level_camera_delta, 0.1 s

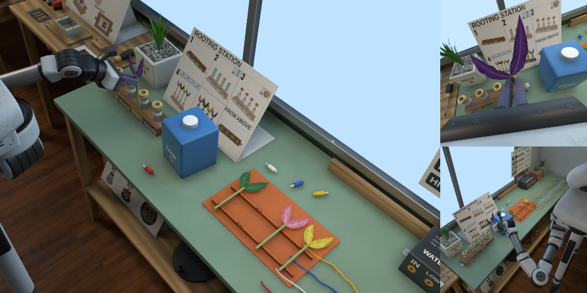R -218 904 1129, 68 58 45, 55 1 -84, 7. Base. Camera 1156, 4 72 69, 100 -6 0

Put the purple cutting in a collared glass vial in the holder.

R507501506500500500493 B500500500
